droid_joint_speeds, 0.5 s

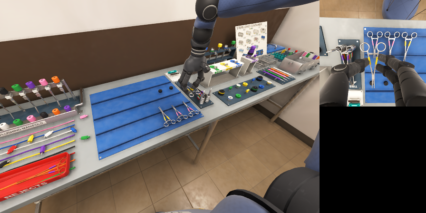R joints 136 49 -129 123 -72 23 57, 631 -316 133, 0 2 -100, -17 99 2, 17, tips 0 -20 177, 15 21 179, -15 19 178. Torso joints 602. Base. Head -14 44. Camera 135 -26 537, 69 -17 -70, -24 -97 0

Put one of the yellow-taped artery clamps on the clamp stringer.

[0.05, 0.15, -0.17, -0.30, -0.11, 0.01, -0.43, 0.99, 0.000, 0.000, 0.000, 0.000, 0.000, 0.000, 0.000, 0.000, 0.000, -0.001, 0.000, 0.000, 0.000, 0.00, 0.00]
